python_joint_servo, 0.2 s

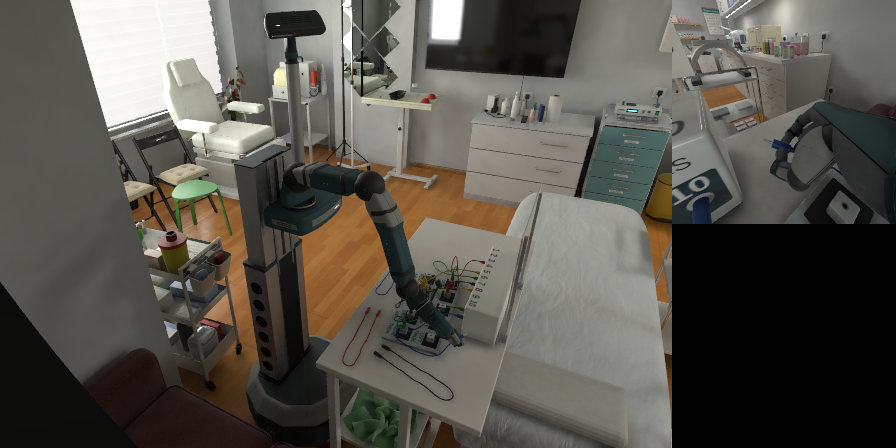R joints 13 73 86 -35 55, 741 -118 891, 57 37 -73, 59 -80 5, 1, tips 18 35 106, 18 58 108, 7 44 66. Torso joints 798. Base. Camera 936 -1193 1915, -45 74 -49, 86 50 -3
arm.servo_j([0.224, 1.273, 1.496, -0.611, 0.954])
arm.gripper.move(0.001)
arm.move_thumb(0.018, 0.035, 0.106)
arm.move_index(0.018, 0.058, 0.108)
arm.move_middle(0.007, 0.044, 0.066)
torso.move(0.798)
base.move(0.000, 0.000, 0.000)

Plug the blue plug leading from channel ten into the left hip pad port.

arm.servo_j([0.231, 1.142, 1.674, -0.692, 0.717])
arm.gripper.move(0.000)
arm.move_thumb(0.018, 0.041, 0.103)
arm.move_index(0.019, 0.052, 0.105)
arm.move_middle(0.007, 0.045, 0.064)
